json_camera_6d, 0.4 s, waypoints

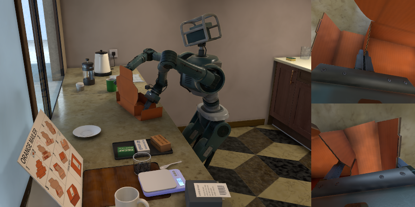R -191 -27 2033, 4 97 25, -48 -20 86, 110. L -71 41 1806, -52 85 1, -48 -30 83, 2. Base. Camera 692, 0 -94 -34
{"right": {"position": [-0.191, -0.027, 2.033], "rotation": [-0.878, 0.154, -0.453, -0.477, -0.196, 0.857], "gripper": 0.110}, "left": {"position": [-0.071, 0.041, 1.806], "rotation": [-0.706, -0.430, -0.562, -0.476, -0.299, 0.827], "gripper": 0.002}, "base": [0.000, 0.000, 0.000]}

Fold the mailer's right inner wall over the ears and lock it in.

{"right": {"position": [-0.184, -0.022, 2.021], "rotation": [-0.879, 0.156, -0.451, -0.475, -0.185, 0.860], "gripper": 0.110}, "left": {"position": [-0.071, 0.047, 1.807], "rotation": [-0.710, -0.431, -0.557, -0.474, -0.293, 0.830], "gripper": 0.000}, "base": [0.000, 0.000, 0.000]}
